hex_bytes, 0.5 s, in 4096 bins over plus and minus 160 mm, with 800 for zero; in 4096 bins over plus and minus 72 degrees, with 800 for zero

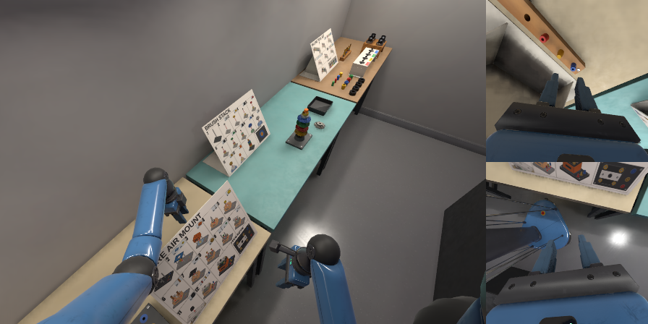R 121 752 208, -31 95 2, 20 5 98, 44. L -236 813 444, 23 97 -9, 0 9 100, 34. Base. Camera 1765, 0 74 67, 100 0 0

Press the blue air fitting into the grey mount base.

80080080080080080088E7B6881A357AD7AA892A417FF804801
